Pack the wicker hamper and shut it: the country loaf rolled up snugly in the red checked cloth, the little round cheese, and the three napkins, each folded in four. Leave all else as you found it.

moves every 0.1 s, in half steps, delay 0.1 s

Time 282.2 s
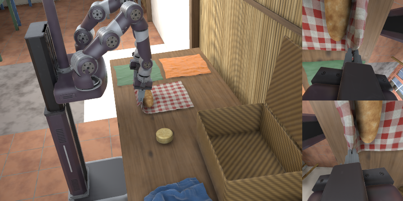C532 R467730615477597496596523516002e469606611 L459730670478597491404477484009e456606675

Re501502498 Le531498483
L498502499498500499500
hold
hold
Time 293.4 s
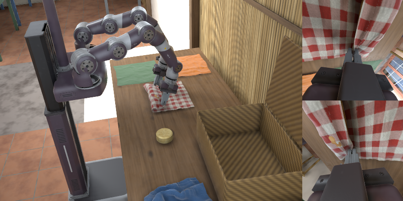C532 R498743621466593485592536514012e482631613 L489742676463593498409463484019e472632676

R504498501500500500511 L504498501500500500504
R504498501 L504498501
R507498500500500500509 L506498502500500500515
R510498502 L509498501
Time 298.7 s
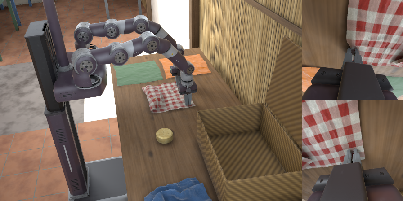C532 R533749626500600500599499516008e486642608 L525748681501600500401501483010e473643678

R494498498500500500497 L490502498
R493498500 L490502498
R493498500
R494498498 L491502499
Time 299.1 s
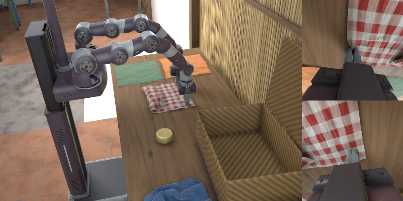C532 R532749626500600500599500516001e486641609 L524748681501600500401501483008e473642678

hold
hold
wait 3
R497492501 L496498499
R497486501500500500507 L496492499499500502508
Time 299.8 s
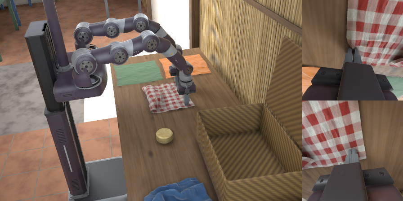C532 R532749626500600500599500516001e486641609 L524748681501600500401501483008e473642678

R498484499 L496486499
R497484498500500500520 L496484499500500500519
R497488501 L496488499
R497494501500500500522 L496490499500500500516
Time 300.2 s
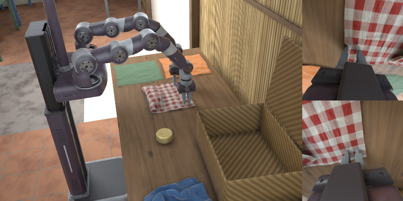C532 R532746626500600500599500516020e485638608 L523746681500600500401500483031e473640678

R499496502 L493494500
R499496502500500500511 L491496499500500500507
L492496497
R497498501 L494496498
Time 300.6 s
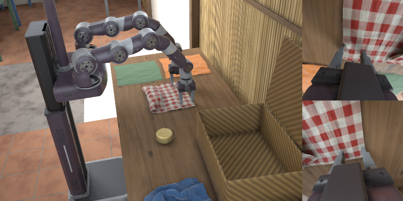C532 R532745626500600500599500516054e485638609 L522745681500600500401500483054e473638678

R497500501 L496498499
R497502501 L497502501
R498506499 L498506499
R498508499 L498508499
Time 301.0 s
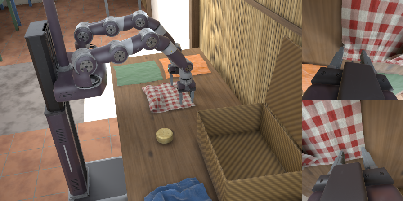C532 R532746626500600500599500516054e485639609 L522745681500600500401500483054e473638678

R498510499 L498508499
R498510499 L497510501
R498508499 L497510501
R497506501 L498508499
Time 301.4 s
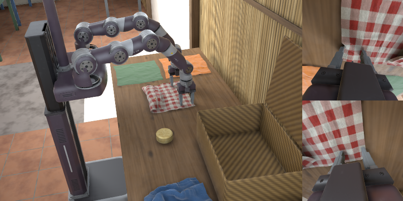C532 R532748626500600500599500516054e486641609 L522747681500600500401500483054e473640678

R497504501
hold
hold
R496500499500500500495 L494504498502500501496
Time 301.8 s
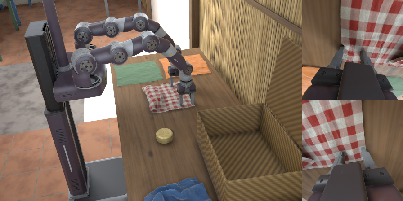C532 R532749626500600500599500516054e486641609 L522748681501600500401501483054e473640678

R494500498500500500490 L491504499502500501490
R492500497 L491504499
R492500497500500500494 L490504498499500502495
R491500499 L488504499
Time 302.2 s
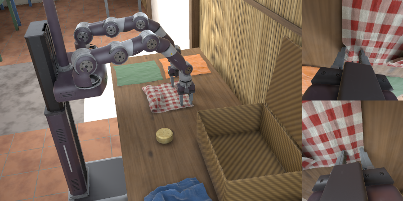C532 R531749626500600500599499516038e486640609 L521748681501600501401501483039e473640678

R491502499500500500495 L488504499499500502494
R491500499 L488504499
R491500499500500500494 L488504499501500503494
L488502499
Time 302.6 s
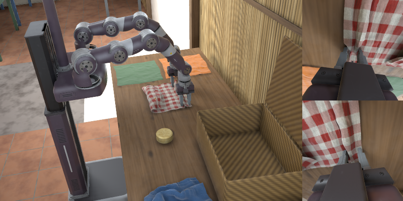C532 R530749626501600500599499516027e485640609 L520748681501600500401501483027e473639678

R492502497500500500495 L490504498500500500495
R491502499 L490504498500500500500
R491500499500500500495 L490504498499500502494
R492502497 L490504498
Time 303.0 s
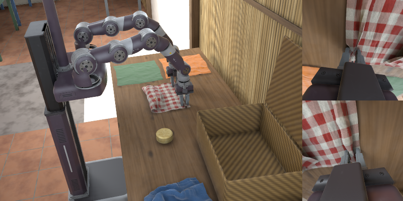C532 R528749626501600500599499516017e485638609 L519748680501600500401501483017e473638678

R492502497500500500494 L488504499501500503494
R491502499 L488502499
R491502499499500502496 L490504498500500500497
R492502497 L491504499500500500500
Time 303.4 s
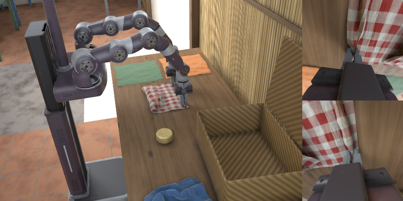C532 R528749626501600500599499516010e485638609 L518748680500600500401500483007e473637677

R492502497500500500495 L490502500499500502495
R492502497500500500495 L488504499
R491502499 L491504499
L491504499502500501500
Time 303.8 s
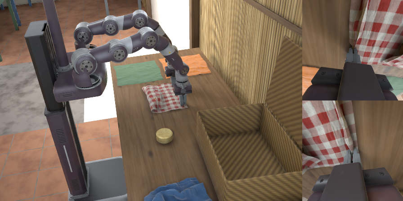C532 R527749625501600500599499517008e485637609 L517748680501600500401501483003e473636678

hold
hold
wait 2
R497496498 L493498500
R495490497 L493492500
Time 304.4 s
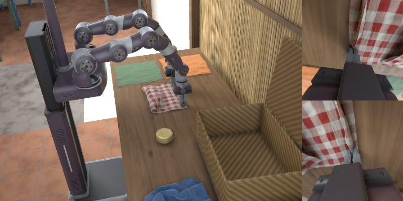C532 R526749625501600500599499517008e485637610 L517748680501600500401501483003e473636677

R494480498 L494484498
R494472498 L492474497
R491466499 L490468498
R491464499 L490466498
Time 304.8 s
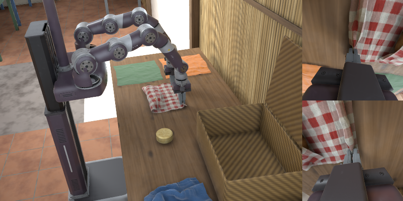C532 R525744625501600500599499517007e484631609 L515743679500600500401500483003e472631677

R491464499 L490464498
R490466498 L490464498
R488468496 L490468498
R488470496 L488472496
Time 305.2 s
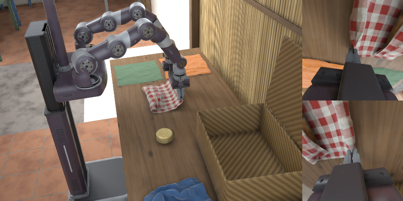C532 R523737625501600500599499517007e482626609 L513737679500600500401500483003e470625677

R485472497 L483472496
R481472496 L481470496
R478472497 L478472497
R476474496 L476474496
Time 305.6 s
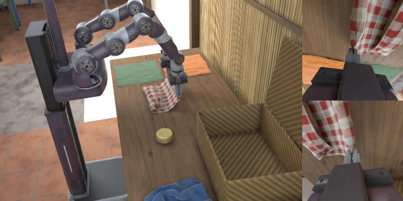C532 R520731624501600500599499516007e479617608 L510730678500600501401501483003e467617676

R475476495 L475476495
R473478493 L475476495
R472480495 L475480495
R472482495 L472482495
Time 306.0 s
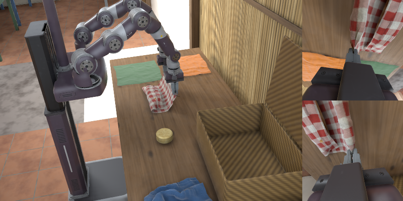C532 R514726623501600500599499517007e476611608 L504725677500600501401500483003e464611675

R472486495 L472486495
R472488495 L472486495
R470488494501500498500 L470488494
R469488493 L469488493499500497500
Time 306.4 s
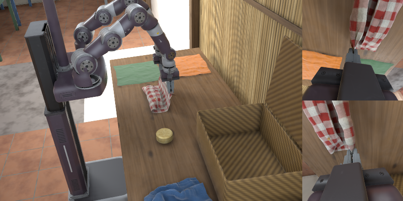C532 R509723622501600500599499517007e473606607 L499723676500600501401500483003e461606675

R469488493 L467488494
R467490494501500498500 L467490494
R467494494 L467494494501500498500
R469496493501500498500 L467496494499500497500
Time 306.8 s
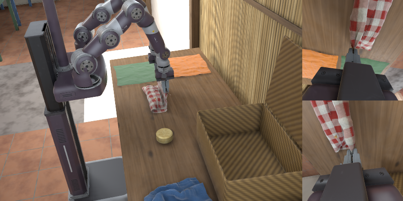C532 R502722621502600501599497517007e470602607 L492721675502600501401502483003e458602674

R470496494502500497500 L469496493499500497500
R469500496 L469498493499500497500
R469502493501500496500 L469502493501500496500
R469506493502500494500 L467506494499500494500
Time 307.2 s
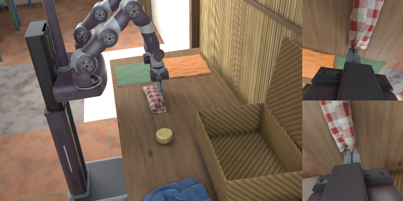C532 R495722619505600502598495517007e468599607 L486721673505600501402505483003e456599673

R470508494503502495500 L469506496499500494500
R470510494503502495500 L472508495500500493500
R472510495503500492500 L473510493500500493500
R472510495503500492500e501502506 L471512492498500492500e491506496
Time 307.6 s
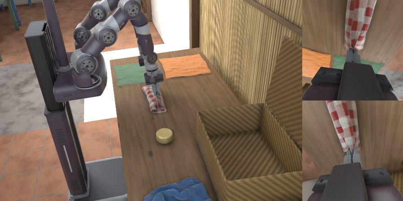C532 R489724618510599505598490516007e467599608 L480723672510599500402510483003e455599672

R472512495502500494500e499502504 L470512494500500493500e485510497
R472514495503500495500 L472512495500500493500
R475514495505500493500 L473514496500500493500
R475516495503500492500 L476516496500500493500
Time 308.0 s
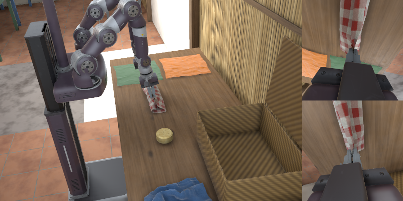C532 R484727617514599508598485515007e468601609 L474726671516599500403515483003e454601672

R476520496503500492500 L475520495500500493500
R476522496505500493500 L476520496498500492500
R477522494505500493500 L476520496498500492500
R479520495505500493500 L479520495498500492500
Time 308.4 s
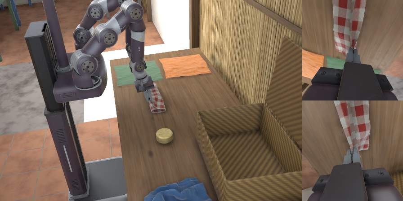C532 R479732616519598510597479515007e470606612 L469731670521598499404521483003e456605671

R481522496503500495500 L479522495500500493500
R481524496503500495500 L481524496500500493500
R483526496503500492500 L482524497500500493500
R483526496503500492500 L482526497500500493500
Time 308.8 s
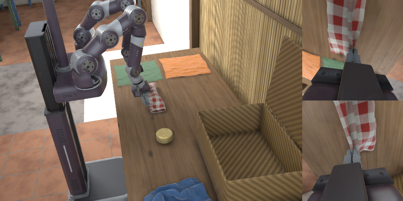C532 R476737616523597513596476514007e472611614 L466736670526597499405525483003e458610670

R483526496503500495500 L485526497500500493500
R485524497503500495500 L485526497499500494500
R490518498 L488518496498500496500
R491512499501500498500 L491512499499500497500
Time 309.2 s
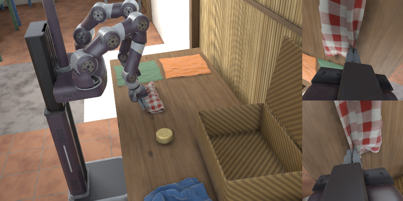C532 R473743615527595515595471514007e475621617 L463742669530595499406529483003e462620669

R496506499
Re504504501 Le489500502
hold
hold
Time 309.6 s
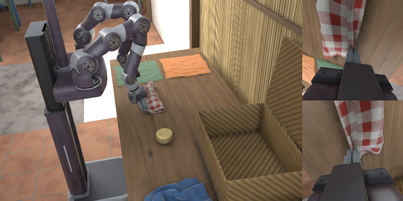C532 R473743615527595515595471514007e476623618 L462743669531595499406530483003e461621669

hold
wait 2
R496502499 L496502499
R494504498499500502500 L496504499501500503500
R492508497495500507500 L494508498500500507500
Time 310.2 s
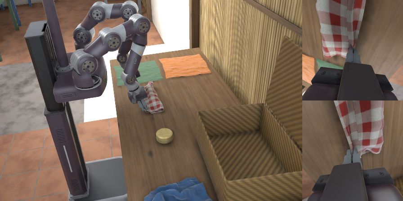C532 R472744615527595515595471514007e476623618 L462743669530595499406530483003e461621669

R491510499496500509500 L491510499500500510500
R491510499496500509500 L491508499500500510500
R491508499493500510500 L491506499500500510510
R490506498493500510500 L490504498501500513505
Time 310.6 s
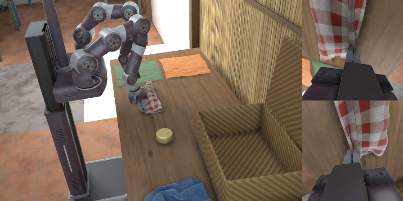C532 R471746615520597512596478515007e476623619 L461745669523597499404523483005e461622669

R490502498495500511513 L488502499501500513507
R490500498495500511500 L490502498501500513500
R490500498495500511514 L488502496501500513510
R487500498495500511500 L487500498501500513500
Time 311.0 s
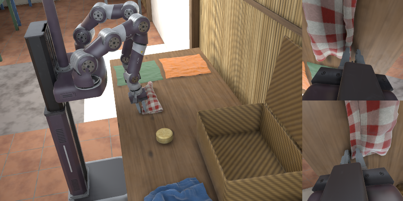C532 R469747614513599507598486516030e475622619 L459746668514599499402514483030e462621668

R487500498495500511500 L487500498502500511500
R487500498494500508500 L487500498502500508500
R485500497495500507500 L485500497500500507500
R481500496497500505500 L481500496500502507500
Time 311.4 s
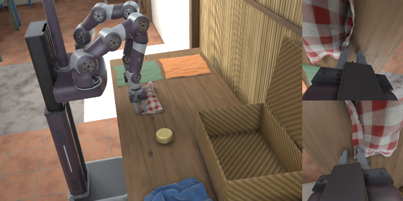C532 R466747614506600503599494516030e474621620 L456747668506600500402506483030e462621667

R479500495497500505500 L479500495501500506500
R477500494 L479500495501500506500
R476500496499500504500 L478498497
R478500497499500504500 L478498497501500503500
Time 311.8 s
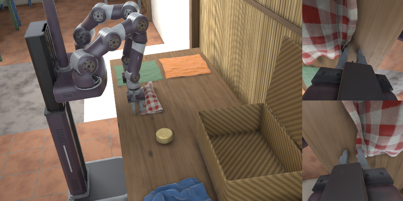C532 R462748613502600501599497516030e473622621 L452747667502600500401502484030e462621666

R481498496 L479498495501500503500
R482496497499500502500 L481496496
R482494497499500502504 L483494496500500500504
R484486499 L487486498
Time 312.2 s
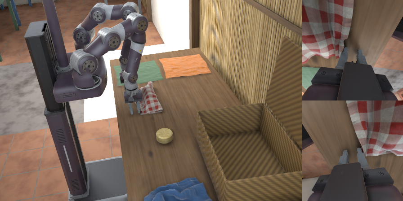C532 R458747612500600500599500516030e472622623 L448746666500600501401501484030e461621664

R486478500500500500504 L486478500499500502503
R492474502 L491472503
R497474505500500500508 L495470507500500500503
R503470509 L501462513
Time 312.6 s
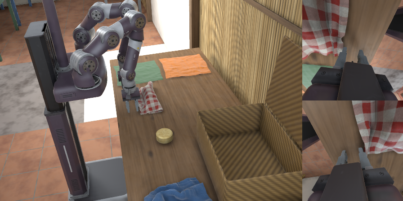C532 R456744612500600500599500516038e470619623 L446743666500600500401500484037e460617665

R509466516500500500510 L504456519500500500504
R512464521 L507450525
R516464523500500500509 L508448527500500500504
R517466524 L508448530
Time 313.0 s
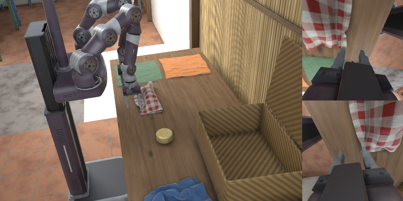C532 R458737616500600500599500516056e466610622 L447733670500600500401500484044e455607670

R518468527500500500507 L508448530502500501504
R519476528 L509452528
R523482530501500498506 L511456527500500500504
R523486533e482492497 L512460525e483480515
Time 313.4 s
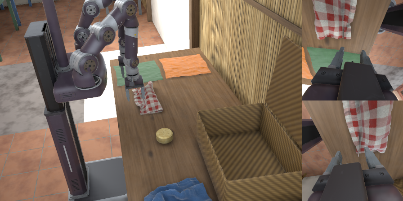C532 R463730622500600500599500516078e461602621 L449721678500600500401500484056e445593678

R529488539500498500506 L513460526500500500505e473466518
R535488544 L514460529
R537488548500498500505 L514460529500500500505
R537492548 L516462530
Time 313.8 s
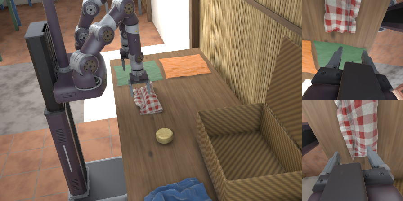C532 R470728631500600500599500517089e458602622 L452713684500600500401500484066e437586682

R537492545501498498503 L515466527502500501503
R533492540 L515470525
R528494537 L512474521
R521496526500498500500 L507480515
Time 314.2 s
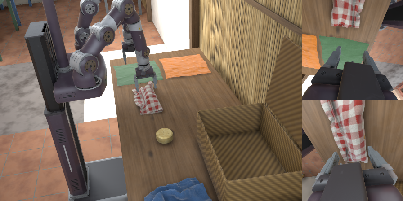C532 R477726640501600500598499518092e459603624 L455706690500600500401500484069e433583684

R511496515 L504488508
R505496506 L501494503
hold
hold
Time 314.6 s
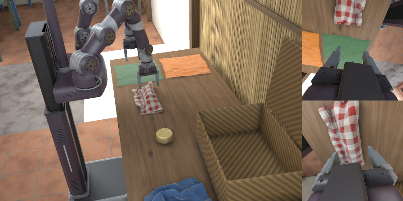C532 R480726644500600500598500519092e459604625 L457704692500600500401500484069e431582684

hold
hold
R498504499
R498510499 L499498497
R498520499
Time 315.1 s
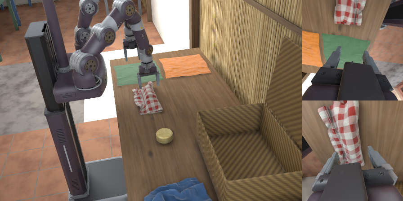C532 R480727644501600500598499519092e459605626 L457704692500600500401500484069e431582684

R498528499
R498534499
R498536499
R498538499
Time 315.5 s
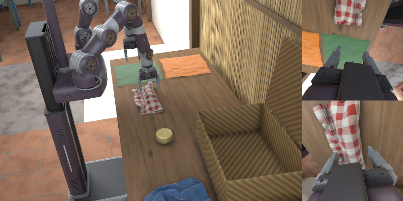C532 R480733645500600500598500519092e461609627 L457704692500600500401500484069e431582684

R498538499
R500536500
R500530500
R498522499
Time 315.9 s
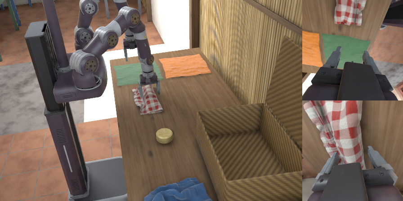C532 R480742645500600500598500519092e464617630 L457704692500600500401500484069e431582684

R497514498
hold
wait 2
R498498499500500500497
hold
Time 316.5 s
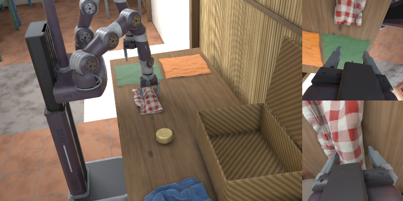C532 R480744645500600500598500519092e465620631 L457704692500600500401500484069e431582684

hold
R499500497500500500497
hold
R498498499501500498497
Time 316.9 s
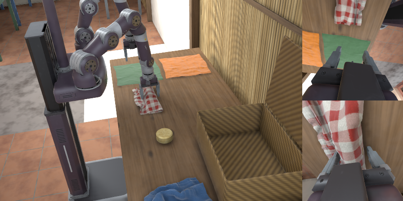C532 R480744645500600500598500519086e465620631 L457704692500600500401500484069e431582684

hold
R498498499500500500497
hold
R499498497502500501497
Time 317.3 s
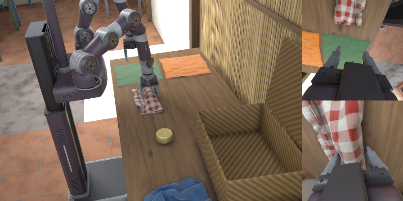C532 R480744645501600500598499519080e465620631 L457704692500600500401500484069e431582684

hold
R498498499500500500497
hold
R498498499500500500497
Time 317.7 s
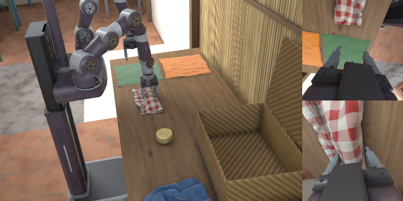C532 R480744645500600500598500519074e465620631 L457704692500600500401500484069e431582684

hold
R498500499500500500497
hold
hold
